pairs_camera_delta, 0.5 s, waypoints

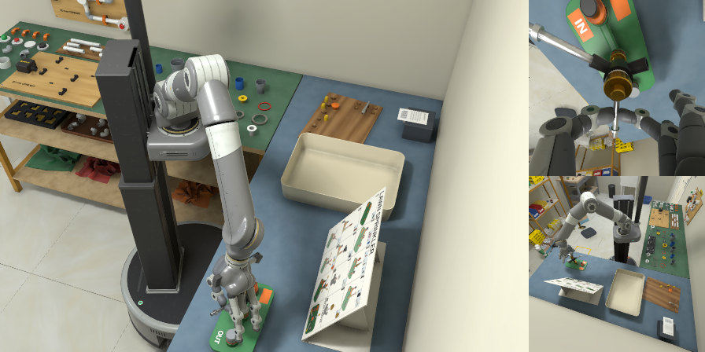R -106 359 1449, -20 81 56, 67 52 -52, 2, tips 0 -15 158, 30 95 176, 0 11 161, -30 95 177. Base. Camera 1413, 0 -70 -71

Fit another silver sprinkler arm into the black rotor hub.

position x=+2 y=+0 z=+3 grip=-1 thumb thumb_x=+0 thumb_y=+2 thumb_z=-1 index index_x=+0 index_y=+0 index_z=+0 middle middle_x=+0 middle_y=-2 middle_z=-1 ring ring_x=+0 ring_y=+0 ring_z=+0 | base forward=+1 left=+0 turn_left=+0.0
